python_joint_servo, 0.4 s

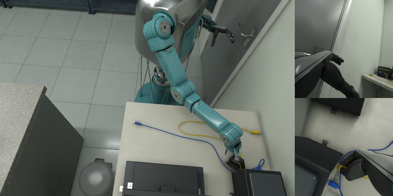R joints 48 15 15 61 8 -76 149, 668 -441 55, 92 8 -38, -36 -18 -91, 6, tips 18 52 118, 21 74 128, 4 72 125. L joints -42 -7 23 129 112 -50 -48, 278 193 79, 52 -80 -30, -80 -32 -51, 96, tips 15 12 123, 21 -106 124, 4 -106 125. Torso joints 379. Base. Camera 378 -822 936, -26 42 -87, 82 57 3
right.servo_j([0.839, 0.259, 0.259, 1.065, 0.147, -1.333, 2.599])
right.gripper.move(0.006)
right.move_thumb(0.018, 0.052, 0.118)
right.move_index(0.021, 0.074, 0.128)
right.move_middle(0.004, 0.072, 0.125)
left.servo_j([-0.730, -0.124, 0.394, 2.247, 1.959, -0.872, -0.843])
left.gripper.move(0.096)
left.move_thumb(0.015, 0.012, 0.123)
left.move_index(0.021, -0.106, 0.124)
left.move_middle(0.004, -0.106, 0.125)
torso.move(0.379)
base.move(0.000, 0.000, 0.000)

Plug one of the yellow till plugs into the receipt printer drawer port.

right.servo_j([0.856, 0.243, 0.259, 1.044, 0.092, -1.307, 2.672])
right.gripper.move(0.000)
right.move_thumb(0.020, 0.064, 0.111)
right.move_index(0.021, 0.063, 0.126)
right.move_middle(0.005, 0.065, 0.123)
left.servo_j([-0.729, -0.125, 0.391, 2.248, 1.955, -0.869, -0.841])
